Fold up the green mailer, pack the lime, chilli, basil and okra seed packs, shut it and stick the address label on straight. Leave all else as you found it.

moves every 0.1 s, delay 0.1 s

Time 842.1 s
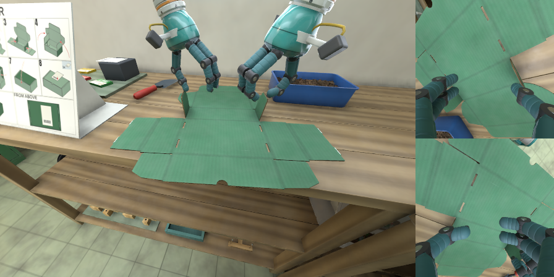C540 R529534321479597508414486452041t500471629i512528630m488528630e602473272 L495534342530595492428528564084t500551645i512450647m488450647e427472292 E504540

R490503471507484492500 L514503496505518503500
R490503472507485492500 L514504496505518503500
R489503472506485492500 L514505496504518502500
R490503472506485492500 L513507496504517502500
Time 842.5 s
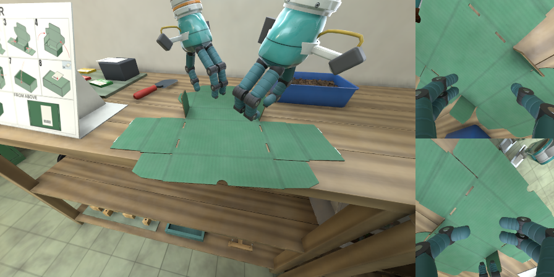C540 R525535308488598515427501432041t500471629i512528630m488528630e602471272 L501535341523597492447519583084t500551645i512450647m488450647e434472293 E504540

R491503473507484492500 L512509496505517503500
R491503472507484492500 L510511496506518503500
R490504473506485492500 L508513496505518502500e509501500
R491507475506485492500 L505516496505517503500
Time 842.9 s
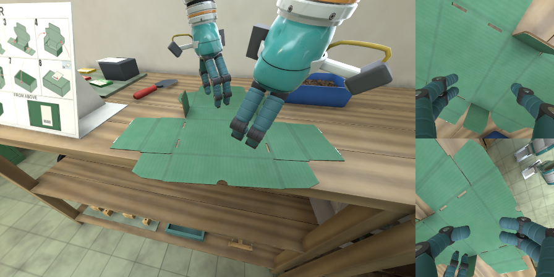C540 R521536296496597523445517418041t500471629i512528630m488528630e598470274 L506539339517598494471511595084t500551645i512450647m488450647e440473293 E504540

R492513479507484492500 L504517496505517503500
R493520483507484492500 L503517496505518502500
R495525489507485492500 L502516496505518502500
R496528493507485492500 L502514497505516503500
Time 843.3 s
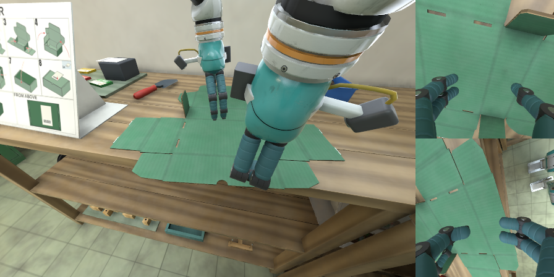C540 R518541289500595531466529411041t500471629i512528630m488528630e591473278 L507545338513599497493504600084t500551645i512450647m488450647e442475293 E504540

R498528496507484492500 L501509498503510502500
R499525497506485493500
R499516498504491495500
hold
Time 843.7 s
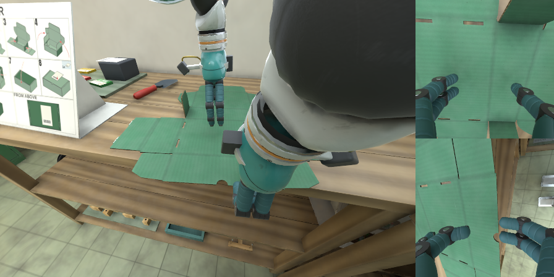C540 R517554287503591542493542409041t500471629i512528630m488528630e585478279 L508549337510600500509499600084t500551645i512450647m488450647e443477293 E504540

hold
hold
R499512500 L500511501
R499522501 L500521501
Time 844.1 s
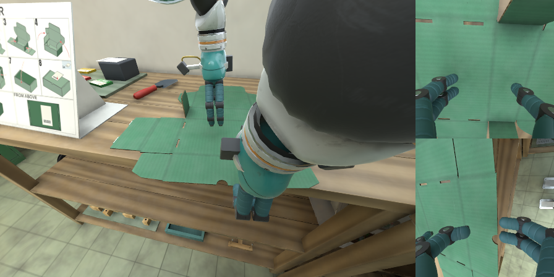C540 R517555287503590543494543410041t500471629i512528630m488528630e584479279 L508549337510600500508499600084t500551645i512450647m488450647e443477293 E504540

R500520505 L501523500
R501510510 L501515501
R500505512 L500513499
R501501513 Li500503502
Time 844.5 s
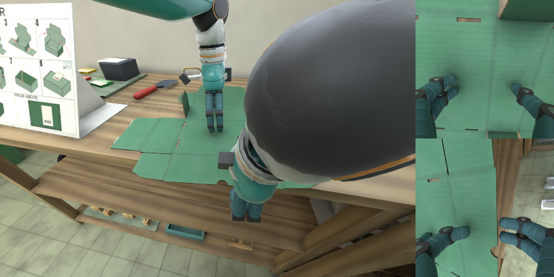C540 R517561289503590543494543410041t500471629i512528630m488528630e584483278 L508555338510600499508500600085t500551645i512448645m488450647e446480292 E504540

R500493510 L500513499i500503502
R501487507500499500500
R500483504 Li500504503
R500482505i500499500m500499500e502484503 Lt500499501
